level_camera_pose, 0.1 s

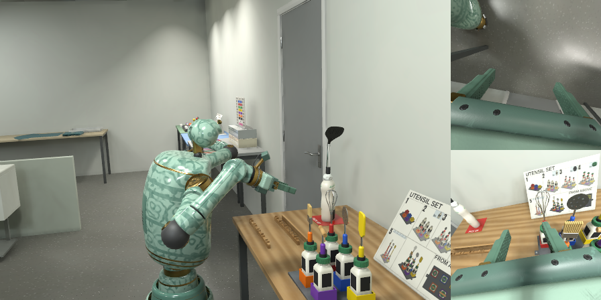R 203 378 1398, 88 41 25, 27 1 -96, 60. L -187 537 2465, 0 100 0, -17 0 98, 110. Base. Camera 1502, -1 16 99, 100 5 0
R551594600588541525527501404060 L453634866500600500483500598110 B500500500

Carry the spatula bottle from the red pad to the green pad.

R556590612588539529531500405060
